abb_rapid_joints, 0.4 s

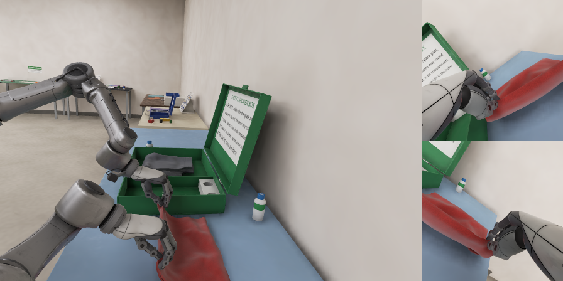R joints 74 59 -86 126 25 -81 104, 657 -165 107, 27 -3 -96, 95 -13 27, 0, tips 19 53 130, 26 65 136, 5 63 136, -11 56 132. L joints 110 47 -112 103 -135 47 -79, 693 87 110, 27 -4 -96, -95 12 -27, 0, tips 19 -53 130, 27 -64 137, 7 -60 135, -11 -54 131. Torso joints 625. Base. Camera 584 -687 557, 32 91 -26, 95 -31 8
T_ROB_R: MoveAbsJ [74.3,59.3,-86.2,126.5,24.6,-81.5,103.6], vmax, fine, tool0;
T_ROB_R: g_MoveTo 0.0;
T_ROB_R: Set_thumb [19.2,52.8,130.5];
T_ROB_R: Set_index [26.3,65.2,136.2];
T_ROB_R: Set_middle [5.1,63.0,135.8];
T_ROB_R: Set_ring [-11.0,55.9,131.7];
T_ROB_L: MoveAbsJ [109.8,47.2,-112.5,103.4,-135.1,47.1,-78.6], vmax, fine, tool0;
T_ROB_L: g_MoveTo 0.0;
T_ROB_L: Set_thumb [19.3,-53.0,130.2];
T_ROB_L: Set_index [26.7,-64.3,136.5];
T_ROB_L: Set_middle [6.7,-60.3,135.2];
T_ROB_L: Set_ring [-11.0,-54.2,131.4];
Set_torso [624.8];
Set_base [0.0,0.0,0.0];

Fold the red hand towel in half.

T_ROB_R: MoveAbsJ [70.9,58.6,-88.3,130.8,19.1,-85.5,107.0], vmax, fine, tool0;
T_ROB_R: Set_thumb [23.2,83.1,111.1];
T_ROB_R: Set_index [20.7,36.8,122.9];
T_ROB_R: Set_middle [5.3,48.2,128.3];
T_ROB_L: MoveAbsJ [106.8,47.8,-111.2,110.9,-142.5,53.7,-72.1], vmax, fine, tool0;
T_ROB_L: Set_thumb [23.3,-83.8,110.1];
T_ROB_L: Set_index [20.0,-35.4,123.0];
T_ROB_L: Set_middle [5.8,-46.2,128.0];
T_ROB_L: Set_ring [-11.1,-54.1,131.4];
